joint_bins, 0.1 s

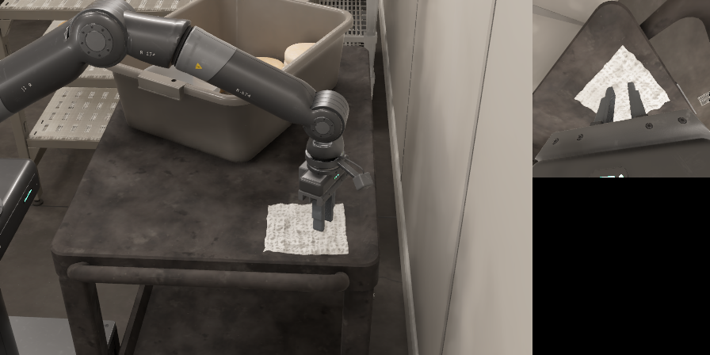R joints -2 53 -9 62 8 66 19, 787 -41 867, 0 0 -100, -45 -90 0, 24. Camera 795 -1216 1781, -8 82 -57, 100 8 -2

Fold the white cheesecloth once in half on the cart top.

131 131 131 122 126 131 114 57
